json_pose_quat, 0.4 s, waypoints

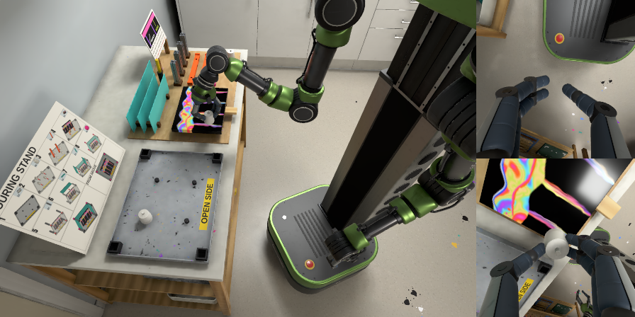R 425 -382 922, -5 -2 -100, -98 -17 5, 26, tips 0 -22 144, 12 23 146, -12 21 147. L 147 223 602, 5 0 -100, -100 0 -5, 20, tips 0 19 145, 12 -18 146, -12 -18 146. Base. Camera 597 399 1748, -20 -54 -82, -93 37 -2
{"right": {"position": [0.425, -0.382, 0.922], "rotation": [0.023, 0.765, -0.643, -0.013], "gripper": 0.026, "thumb": [0.000, -0.022, 0.144], "index": [0.012, 0.023, 0.146], "middle": [-0.012, 0.021, 0.147]}, "left": {"position": [0.147, 0.223, 0.602], "rotation": [0.016, -0.707, 0.707, -0.016], "gripper": 0.020, "thumb": [0.000, 0.019, 0.145], "index": [0.012, -0.018, 0.146], "middle": [-0.012, -0.018, 0.146]}, "base": [0.000, 0.000, 0.000]}

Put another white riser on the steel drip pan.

{"right": {"position": [0.509, -0.243, 0.918], "rotation": [0.022, 0.816, -0.577, -0.011], "gripper": 0.012, "thumb": [0.000, 0.009, 0.129], "index": [0.012, -0.005, 0.135], "middle": [-0.012, -0.007, 0.135]}, "left": {"thumb": [0.000, 0.020, 0.146], "index": [0.012, -0.018, 0.147], "middle": [-0.012, -0.018, 0.147]}}
